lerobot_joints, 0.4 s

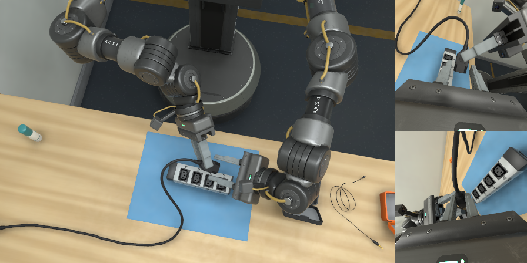R joints 92 5 -75 86 -63 -40 19, 673 91 150, 72 41 -56, -32 -51 -80, 21. L joints 103 15 -118 36 -43 83 -120, 684 124 144, -20 -82 -53, -97 10 21, 42. Torso joints 556. Camera 850 109 955, -30 -6 -95, -18 98 0
{"right_j1.pos": 92.0, "right_j2.pos": 4.9, "right_j3.pos": -74.7, "right_j4.pos": 85.8, "right_j5.pos": -62.9, "right_j6.pos": -39.9, "right_j7.pos": 19.0, "right_grip.pos": 19, "left_j1.pos": 102.9, "left_j2.pos": 14.8, "left_j3.pos": -118.0, "left_j4.pos": 36.2, "left_j5.pos": -43.0, "left_j6.pos": 83.0, "left_j7.pos": -120.4, "left_grip.pos": 38, "t1.pos": 555.8}

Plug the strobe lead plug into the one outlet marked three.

{"right_j1.pos": 92.1, "right_j2.pos": 4.8, "right_j3.pos": -74.7, "right_j4.pos": 85.8, "right_j5.pos": -63.0, "right_j6.pos": -39.9, "right_j7.pos": 19.0, "right_grip.pos": 0, "left_j1.pos": 103.2, "left_j2.pos": 15.1, "left_j3.pos": -118.9, "left_j4.pos": 35.8, "left_j5.pos": -42.4, "left_j6.pos": 84.1, "left_j7.pos": -120.1, "left_grip.pos": 40, "t1.pos": 555.8}
